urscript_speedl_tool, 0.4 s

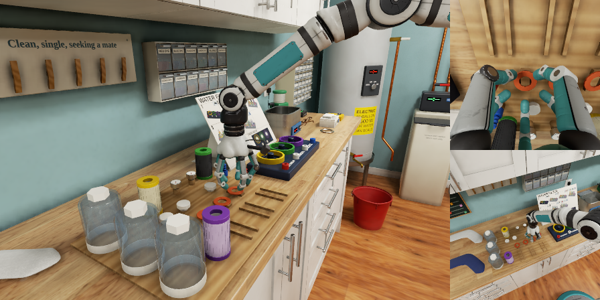R 21 366 754, 0 100 0, -100 0 -7, 56, tips 0 -36 147, 34 -11 147, 21 30 147, -21 29 147, -35 -11 147. Base. Camera 416, -1 33 94, 100 3 0

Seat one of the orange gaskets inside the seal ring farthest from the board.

speedl(in_tool([-0.001, 0.000, 0.059, 0.01, 0.00, 0.02]), a=5)
rq_move(163)
set_thumb([0.000, 0.000, 0.000])
set_index([0.000, 0.000, 0.000])
set_middle([0.000, 0.000, 0.000])
set_ring([0.000, 0.000, 0.000])
set_little([0.000, 0.000, 0.000])
set_base([0.000, 0.000, 0.000])
